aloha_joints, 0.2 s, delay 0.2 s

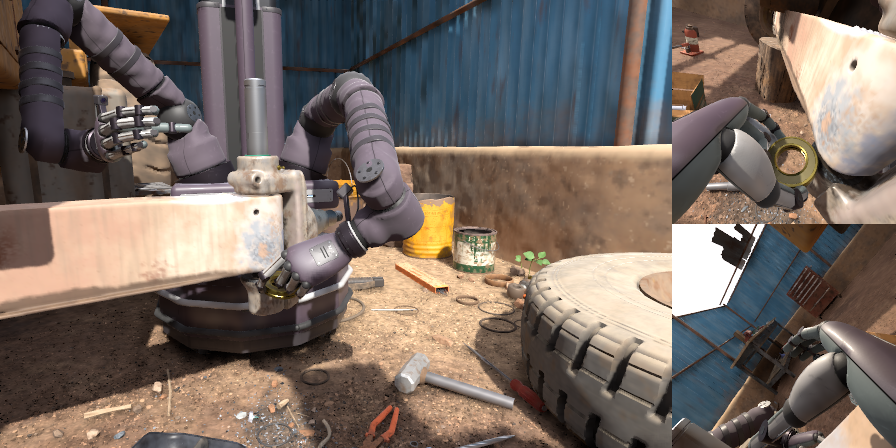R joints 40 29 7 120 106 73 -80, 549 -190 598, 33 94 9, 93 -34 11, 114, tips 15 -24 137, 21 109 141, 4 109 141, -13 110 136, -28 111 118. L joints -5 80 -6 47 42 77 -61, 582 -15 312, -68 -30 -67, -41 91 1, 44, tips 14 -2 140, 14 -84 140, 7 -38 66, -9 -36 57, -23 -36 52. Torso joints 62. Camera 1320 -141 554, -94 29 -18, 30 95 -1
[-0.086, 1.394, -0.109, 0.820, 0.736, 1.352, -1.069, 0.38, 0.014, -0.002, 0.140, 0.014, -0.084, 0.140, 0.007, -0.038, 0.066, -0.009, -0.036, 0.057, -0.023, -0.036, 0.052, 0.694, 0.498, 0.127, 2.098, 1.853, 1.276, -1.390, 1.00, 0.015, -0.024, 0.137, 0.021, 0.109, 0.141, 0.004, 0.109, 0.141, -0.013, 0.110, 0.136, -0.028, 0.111, 0.118, 0.062]

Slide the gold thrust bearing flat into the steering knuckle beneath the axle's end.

[-0.127, 1.332, -0.149, 0.932, 0.760, 1.261, -1.147, 0.25, 0.017, -0.039, 0.134, 0.017, -0.047, 0.130, 0.007, -0.038, 0.066, -0.009, -0.036, 0.058, -0.023, -0.036, 0.052, 0.694, 0.496, 0.127, 2.098, 1.853, 1.275, -1.389, 1.00, 0.015, -0.024, 0.137, 0.021, 0.109, 0.141, 0.004, 0.109, 0.141, -0.013, 0.110, 0.136, -0.028, 0.111, 0.118, 0.061]
